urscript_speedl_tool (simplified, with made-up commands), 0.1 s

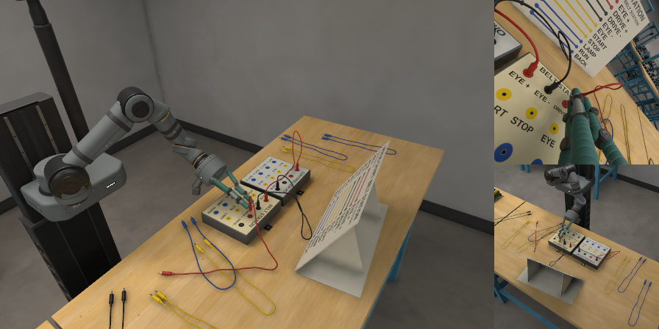R -40 739 859, 71 48 -52, 39 -88 -29, 14. Base. Camera 832, -3 56 83, 100 5 0

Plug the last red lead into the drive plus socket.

speedl(in_tool([0.000, 0.000, 0.000, 0.00, 0.00, 0.00]), a=5)
rq_move(255)
set_base([0.000, 0.000, 0.00])
